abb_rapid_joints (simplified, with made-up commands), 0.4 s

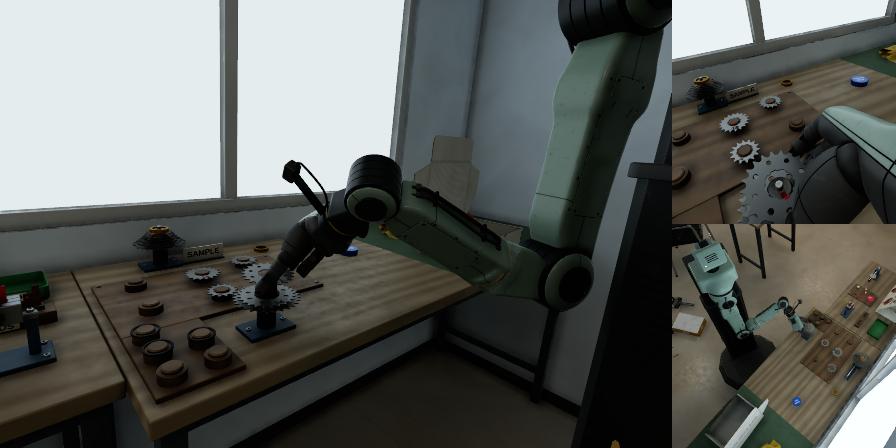R joints -86 -2 121 -43 -94 110, 270 440 93, 19 59 -78, 92 -39 -7, 50, tips 18 9 149, 20 102 150, 8 54 78, -14 50 69. Torso joints 642. Base. Camera -327 555 331, 91 -35 -23, -34 -94 6
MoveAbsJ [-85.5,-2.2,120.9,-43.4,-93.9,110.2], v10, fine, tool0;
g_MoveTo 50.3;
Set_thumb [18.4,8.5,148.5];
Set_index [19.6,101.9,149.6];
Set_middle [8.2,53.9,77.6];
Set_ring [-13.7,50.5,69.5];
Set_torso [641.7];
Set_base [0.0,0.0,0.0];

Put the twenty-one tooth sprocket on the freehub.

MoveAbsJ [-84.4,-1.6,121.4,-41.2,-95.0,108.7], v30, fine, tool0;
g_MoveTo 35.1;
Set_thumb [18.7,16.4,148.6];
Set_index [20.2,96.7,149.6];
Set_middle [8.3,53.5,78.0];
Set_ring [-13.7,50.1,69.8];
